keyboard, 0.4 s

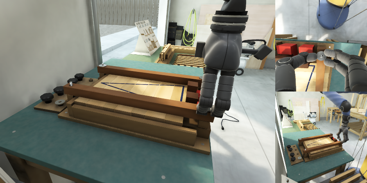R 173 214 329, 0 100 0, -32 0 -95, 18, tips 0 -22 159, 15 17 160, -15 19 160. Base. Camera 310, 0 46 89, 100 -1 0

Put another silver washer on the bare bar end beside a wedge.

> x1 thumb 0 -2 1 index 0 1 1 middle 0 2 1
